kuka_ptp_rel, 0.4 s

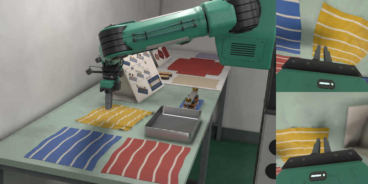R joints 58 39 -76 82 -114 79 45, 633 -254 77, 0 0 -100, -5 -100 0, 12. L joints 73 15 -102 84 -106 72 -109, 569 4 85, 1 -1 -100, -3 -100 1, 12. Torso joints 771. Base. Camera 57 1608 614, 23 -94 -26, -97 -25 6

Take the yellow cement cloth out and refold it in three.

R: PTP_REL {A1 0.06, A2 -0.09, A3 0.01, A4 -0.08, A5 0.03, A6 0.07, A7 -0.01}
L: PTP_REL {A1 0.54, A2 1.74, A3 -0.74, A4 9.58, A5 -2.21, A6 1.71, A7 7.95}
